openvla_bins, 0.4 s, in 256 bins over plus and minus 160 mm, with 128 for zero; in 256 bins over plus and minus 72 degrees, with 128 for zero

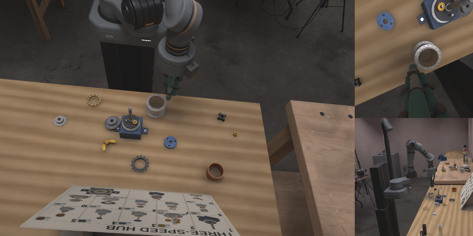R -24 -82 827, -12 51 85, -96 16 -23, 14. Base. Camera 795, 12 -51 -85

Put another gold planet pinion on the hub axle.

105 124 99 125 143 151 22 128 128 128
